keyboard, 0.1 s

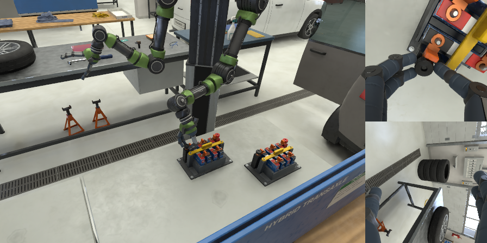R -576 523 1176, -83 47 -28, -45 -88 -16, 126, tips 0 -75 146, 12 74 147, -12 74 147. L 44 787 856, -1 100 0, 79 0 -62, 23, tips 0 19 144, 12 -22 147, -12 -20 146. Base. Camera 911, 2 60 80, 100 -3 0

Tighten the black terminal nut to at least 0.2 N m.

L> q2 z3 thumb 0 1 1
